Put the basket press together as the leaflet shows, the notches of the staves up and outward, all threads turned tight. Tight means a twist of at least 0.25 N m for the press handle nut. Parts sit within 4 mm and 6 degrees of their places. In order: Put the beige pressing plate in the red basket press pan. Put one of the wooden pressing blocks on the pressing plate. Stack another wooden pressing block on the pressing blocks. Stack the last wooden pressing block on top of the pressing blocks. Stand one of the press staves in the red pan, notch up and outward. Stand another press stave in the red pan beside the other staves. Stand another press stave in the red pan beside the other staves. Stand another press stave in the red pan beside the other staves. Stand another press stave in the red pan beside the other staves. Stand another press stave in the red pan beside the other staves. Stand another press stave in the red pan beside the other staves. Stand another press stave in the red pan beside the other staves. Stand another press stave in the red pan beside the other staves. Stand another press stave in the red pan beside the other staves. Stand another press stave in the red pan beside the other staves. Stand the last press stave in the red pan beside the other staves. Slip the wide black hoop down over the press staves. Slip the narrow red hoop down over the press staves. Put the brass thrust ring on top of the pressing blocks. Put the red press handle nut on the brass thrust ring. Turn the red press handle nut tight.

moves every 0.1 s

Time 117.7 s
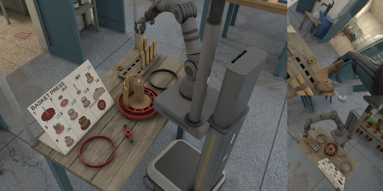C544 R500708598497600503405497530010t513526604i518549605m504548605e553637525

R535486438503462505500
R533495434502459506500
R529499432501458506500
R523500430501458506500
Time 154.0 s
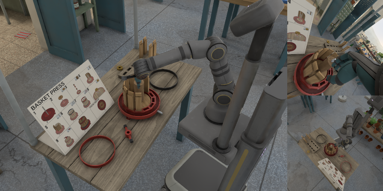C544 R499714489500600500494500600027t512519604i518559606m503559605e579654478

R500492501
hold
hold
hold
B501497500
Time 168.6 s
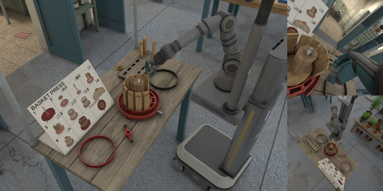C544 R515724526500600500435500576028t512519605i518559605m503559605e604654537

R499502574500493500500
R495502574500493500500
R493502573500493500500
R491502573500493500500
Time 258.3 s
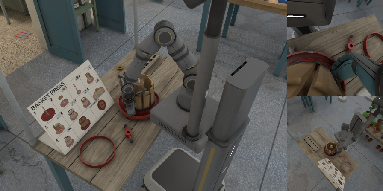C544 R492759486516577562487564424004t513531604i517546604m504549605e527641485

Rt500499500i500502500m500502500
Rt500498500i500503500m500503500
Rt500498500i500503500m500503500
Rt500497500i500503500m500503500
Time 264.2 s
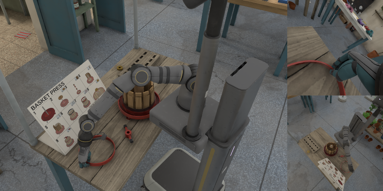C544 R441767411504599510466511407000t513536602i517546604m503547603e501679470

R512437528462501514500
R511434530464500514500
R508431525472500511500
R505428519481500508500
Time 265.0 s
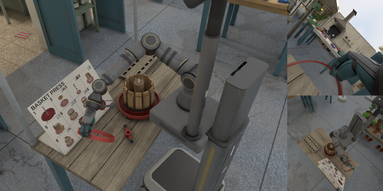C544 R444725421485591461468458415000t514534602i517545603m503546604e514669510

R504430508495500502500
R504431510494500502500e521472504
R506432514495499501500
R509434521495499501500
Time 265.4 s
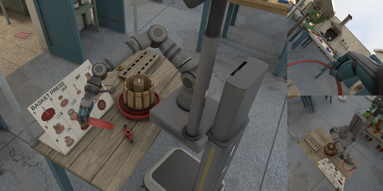C544 R445703424483588456469452418000t514534602i517545603m503546604e521660512

R513440532
R518447543498499501500
R522460554500499500500
R525472561501498499500
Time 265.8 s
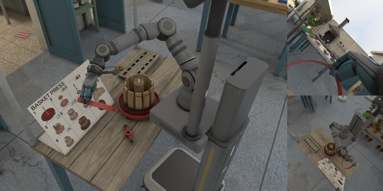C544 R450686435483586453470450419000t514535602i517545603m503546604e532653517

R527484566503498499500
R528492568504497498500
R530496570505498498500
R531499569505497498500
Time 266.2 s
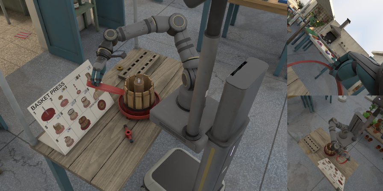C544 R458682456485588455472453417000t514534602i517545603m503546604e545652524

R533500569505498498500
R534500568505498498500
R537500567505498498500
R541499564505498498500
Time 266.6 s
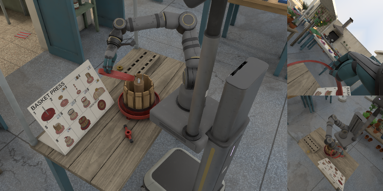C544 R469682477487590459473457414000t514534602i517545603m503546604e557653528

R546500560505497498500
R551500555505497498500
R555503548506497498500
R555508539508498497500
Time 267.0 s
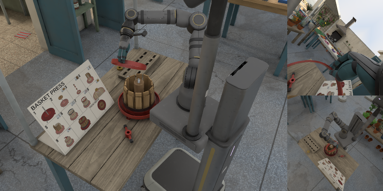C544 R482682493489592463474461412000t514534602i517545603m503546604e571654529

R544520524513499496500
R530532507517499495500
R513540493520499494500
R503542486520499494500
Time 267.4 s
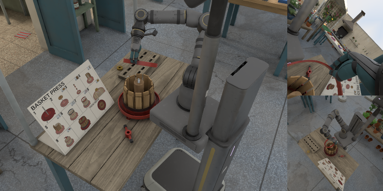C544 R496691500493597478474477406000t514534602i517545603m503546604e580652526

R497539484518500494500
R496534485516500495500
R497523489511500497500
hold
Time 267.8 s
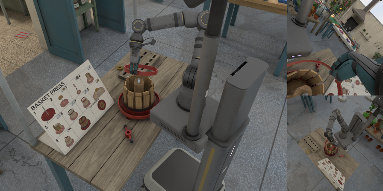C544 R495703496499600496473496404000t514534602i517545603m503546604e577647522

hold
R500500500
hold
hold
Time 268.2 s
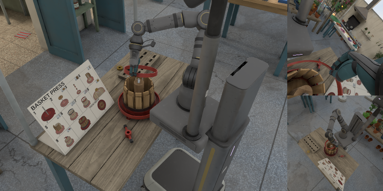C544 R495704496499600497473497404000t514534602i517545603m503546604e577647522

R499509498506499499500
R499520495512498499500
R498531492517497498500
R498535490518496499500
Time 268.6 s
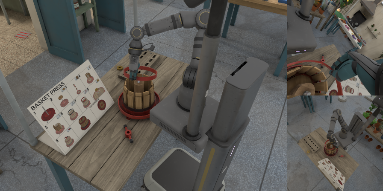C544 R495710494500600509475509403000t514534602i517545603m503546604e575645520

R498535491518496499500
R498532491516496499500
R498526492513495496500
R497520492509493492500
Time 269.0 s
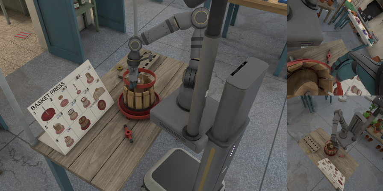C544 R494721492502597525481525405000t514534602i517545603m503546604e569640515

R496516491507492489500
R496513491506493488500
R497508494504498491500
R499503497502505495500
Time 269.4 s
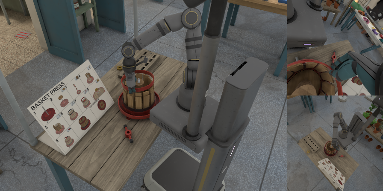C544 R493725489511595530490531406000t514534602i517545603m503546604e558639514

R500499500500510498500
R500498500500511500500
R500500499501508504500
R500503497502505508500t502529482m501493496
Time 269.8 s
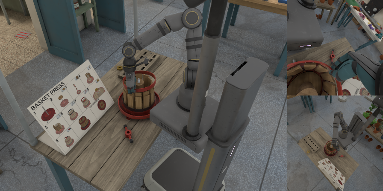C544 R493725489514595528481531407000t514534602i517545603m503546604e558639512

R500505496504502511500e514493489
R501506495504500511500e513493490
R500505496505497509500e508494491
R500504497505495506500e503496494
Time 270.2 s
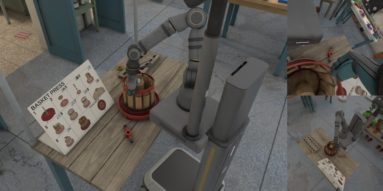C544 R493727488502595532476532408000t513535602i517545603m504547604e562637510

R500504499505493503500e499498496
R500503500505493501500e497498496
R501504500504496499500
R500504501503499496500
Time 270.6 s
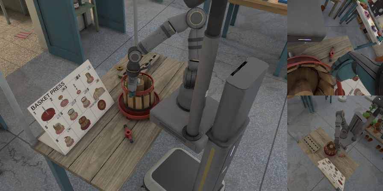C544 R493728487498593536481535408000t513535602i517545603m504547604e562636509

R500506502502502494500
R499506502502503494500
R500504502502503495500
hold
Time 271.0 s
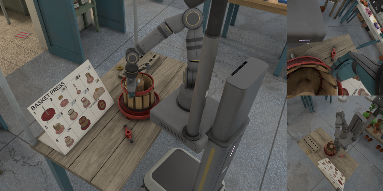C544 R493730488505593538481538409000t513535602i517545603m504547604e558636508

hold
hold
hold
R500501501500502501500
R500500502501503502500
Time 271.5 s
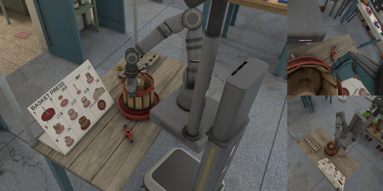C544 R493730488506592538480538410000t513534602i517545603m504547604e558636508

R501500502501505503500
R501499502501505503500
R501499501501504502500t504529482
R500500502500502501500t503522489i499487494m500494498
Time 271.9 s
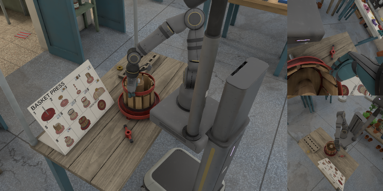C544 R493730488505592538475538411000t513535602i517545603m504547604e560635506

Rt501508497i500495498m500498499
R500500501t500499500i501500500m500501500
Rt500499500i502501500m500502500
Rt500499499i501502500m500503500
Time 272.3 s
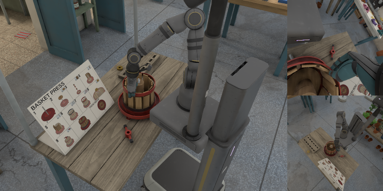C544 R493730488505592538474538411002t513532603i517546604m504548604e560635506

Rt500499499
R500498501t500498500i500502500m500502500
R500491501t500496501m500502501e505497495
R500483501t500495502i500504501m500503501
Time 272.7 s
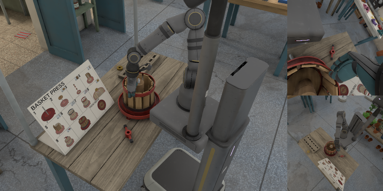C544 R493729488505592538474538411007t513530603i517548604m504551604e560635506

R501477501t500495502
R501477501i501504501m499502500
R500483501
Rt500499500m500501500
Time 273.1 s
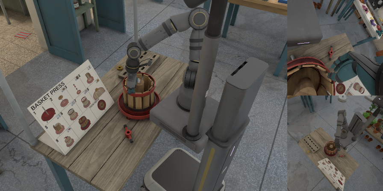C544 R493722488505592538474538411015t513526605i518553605m503553605e564634504

hold
hold
hold
R497499514499509501500t500498500i500502500m500502500
R492499529497519501500t500497500i500504500m500504500
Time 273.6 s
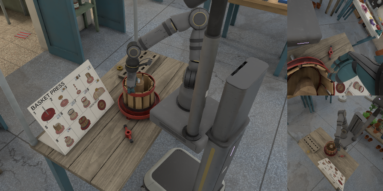C544 R492722490506593538471538412017t513524604i518554605m504554605e564634504

R487499549495531502500t500496500
R483500561494540502500i500503500
R481500569494545503500t500496500i500504500m500504500
R481500573494547504500
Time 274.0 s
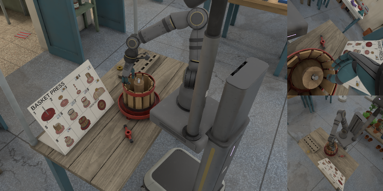C544 R488722508517595526436531430026t513520604i518559605m504559605e564635506

R481500574495548505500t500495500i500504500m500505500
R482500574496548506500t500497500m500503500
R482500574497548506500t500495500i500504500m500504500
R482500573497548507500t500497500
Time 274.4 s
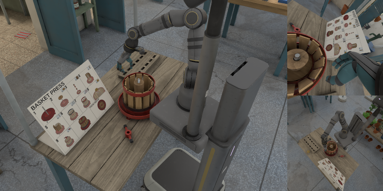C544 R482722530522597510407524470035t513516604i518563605m504563605e562637510

R482500573498547507500t500495500i500505500m500505500
R482500573499547508500t500497500i500502500m500502500
R482500573500547507500t500495500i500505500m500505500
R482499572501548508500t500498500i500502500m500502500
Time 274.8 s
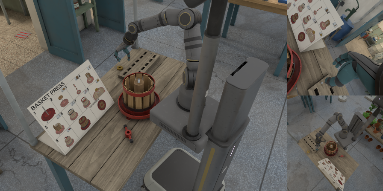C544 R476722553516599498403516520043t512511604i518567605m504568605e557640514

R483499572503548507500t500495500i499506500m500505500
R482500571504548507500t500498500i499502500m500502500
R482501571505548507500t500494500i500506500m500505500
R482505569505547506500t500498500i500501500m500502500
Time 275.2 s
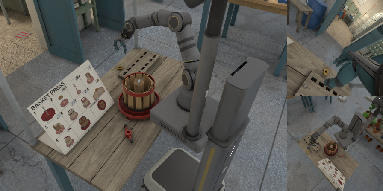C544 R470722575507600495426509567052t512507604i518572605m504572605e546644516

R483515566506545506500t500494500i500505500m500505500
R484527559506540504500t500498500i500502500m500502500
R487543546506531503500t500496500i500504500m500504500
R490557531505521502500
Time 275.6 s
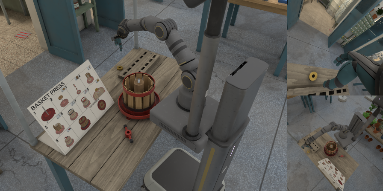C544 R465731594501600498460502591059t512504604i518576605m504576605e531655519

R494566516503512501500
R497570506
R499562502
R500551500
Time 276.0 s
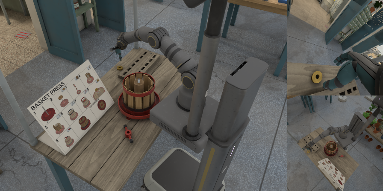C544 R464752596500600499467501594062t512502604i518577605m504577605e523668521

R501532500
hold
hold
hold
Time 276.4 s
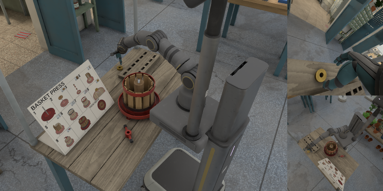C544 R464758596500600500467500594062t512502604i518577605m504577605e521673522

hold
R500510500t500501500i500498500m500499500
R499521499t500502500m500497500
R499530499t501506500i500495500m500498500
R499533500t500502500i500498500m500498500
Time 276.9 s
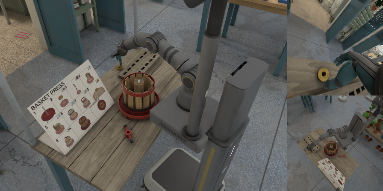C544 R464763596500600500467500594058t512504604i518574605m504575605e520676522

R500531500t500505500i500496500m500498500
R500527500t500499500i500500501
R500518500t500499500i500501500
R500509500
